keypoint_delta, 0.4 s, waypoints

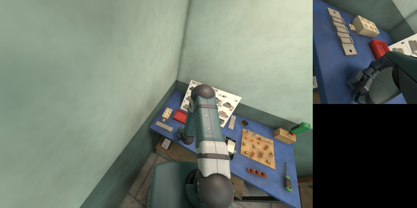R 201 939 414, 9 100 2, -5 -2 100, 25, tips 15 27 124, 21 67 125, 4 67 125. Base. Camera 956, 0 78 63, 100 0 0

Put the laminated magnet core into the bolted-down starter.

R507501501486501504493501495t500500500i500499500m500500500 B500500500
